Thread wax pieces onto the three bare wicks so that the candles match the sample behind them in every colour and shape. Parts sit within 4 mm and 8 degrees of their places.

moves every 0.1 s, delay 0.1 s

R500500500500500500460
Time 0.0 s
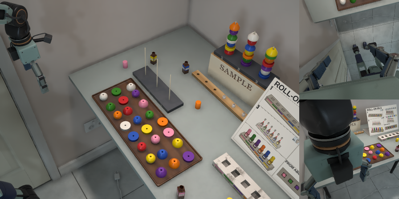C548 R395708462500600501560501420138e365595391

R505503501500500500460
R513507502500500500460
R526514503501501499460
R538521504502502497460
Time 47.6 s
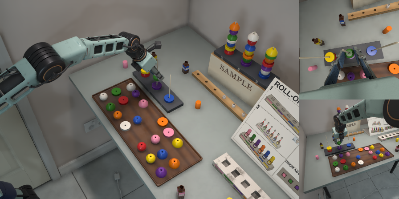C548 R506747507539587531562500421035e423656425

R500514500
R499508500500500500510
R500503500500500500509
R500501500
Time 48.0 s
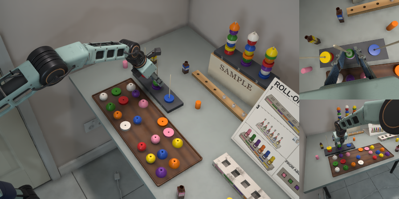C548 R506753507539587531561500421035e423660426

R500500500
hold
hold
R501490500e500495496
R500481500e500489493
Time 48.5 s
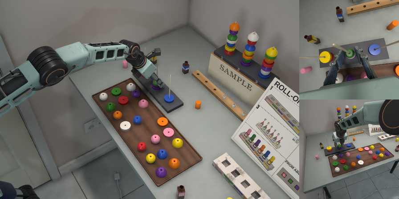C548 R506754507539587531561500421044e423660426

R495476498
R487477496
R473481492500499500500
R459488487500498500500
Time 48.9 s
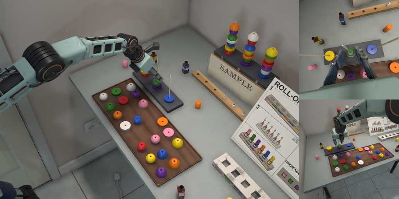C548 R503745507539587531561500421044e422652424

R450495486500497500500
R448500487500496500500
R448505487499495501500
R449507488499495501500
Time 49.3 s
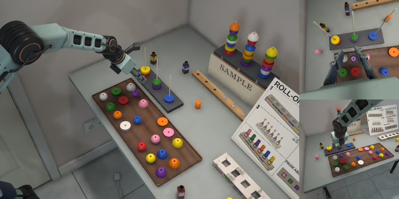C548 R480742500538586534566500425044e409629421

R450510489499496501500
R452512489499496501500
R460512490
R468511491
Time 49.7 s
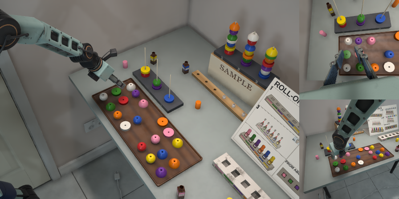C548 R459746495536586536571500429044e396621424

R475510494500499500500
R482508496
R489505497
R493503498
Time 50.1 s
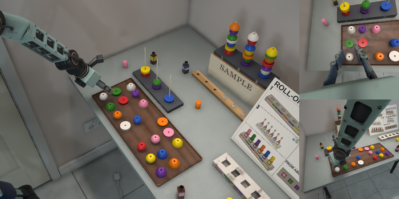C548 R449750493536586536571500430044e388620429

hold
R498501500
hold
hold
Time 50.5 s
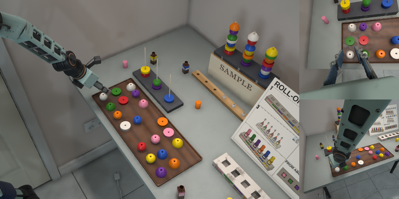C548 R447751493536586536571500430044e388620429

hold
R499504500
R498509501
R498514501
R499517500
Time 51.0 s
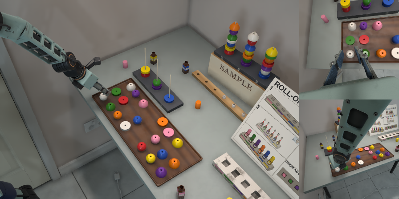C548 R447754493535586536571500430044e387622432

R500516500
R500513500499500500500
R500509500
R500505500
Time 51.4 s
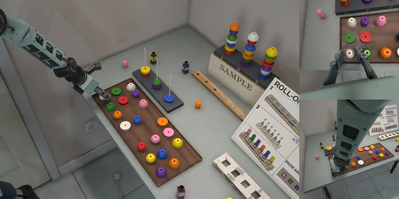C548 R447760493535587535571500430044e387626436

hold
hold
hold
R500500500500500500487
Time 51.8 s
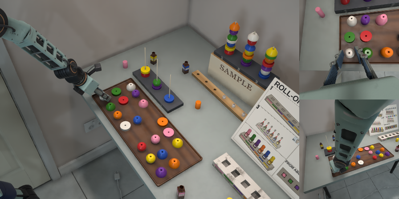C548 R447761493535587535571500430044e387627436

hold
hold
hold
hold
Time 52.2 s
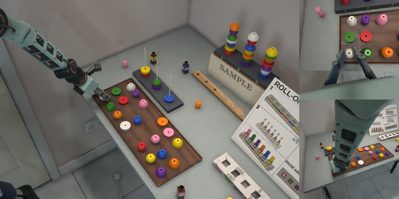C548 R447761493535587535571500430034e387627436

hold
R500495500
R500487500
R502479500
R505473500
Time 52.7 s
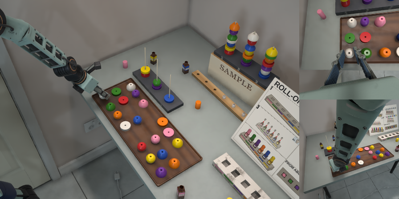C548 R447757493535587535571499430034e387625435

R515470499500501501500
R528470498
R540472498500502501500
R545474498501504500500
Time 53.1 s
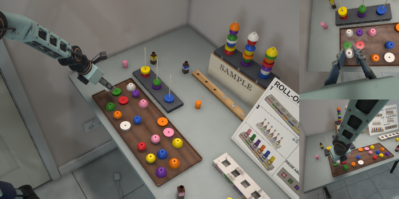C548 R456744492536587534570499429034e393619423

R546476497501505500500
R547477496501505499500e524507481
R547477497501505499500
R547477497500506500500
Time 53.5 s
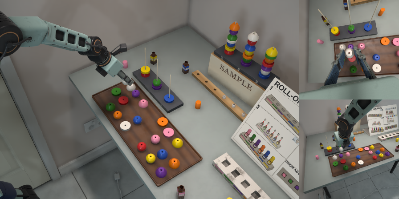C548 R476733490538587532565500424034e405620413

R546478497500506500500
R547478497500506499500
R547477497501505499500
R545478498501504499500
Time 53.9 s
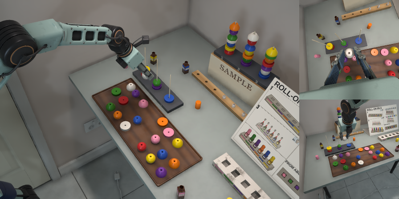C548 R497723489540587528558500418034e414626410

R541481497500503499500
R534484498500502499500
R526487499
R520490499
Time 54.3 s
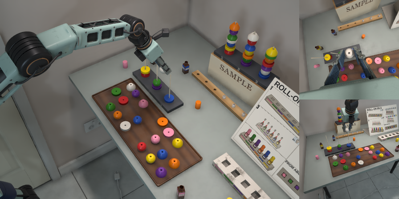C548 R513715488541587527554500416034e421635410

R513493499
R508496500
R505497500
hold
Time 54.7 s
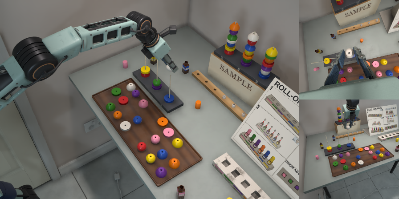C548 R519712487542587527554500416034e423640411

hold
R500500500
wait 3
R499507500
R499514500
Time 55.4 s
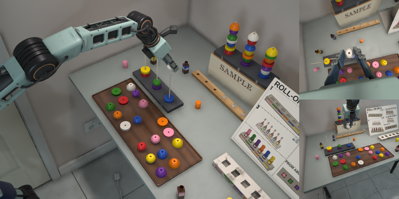C548 R519712487542587527554500416034e424641412

R500516500
R500513500
R500510500
R500510500
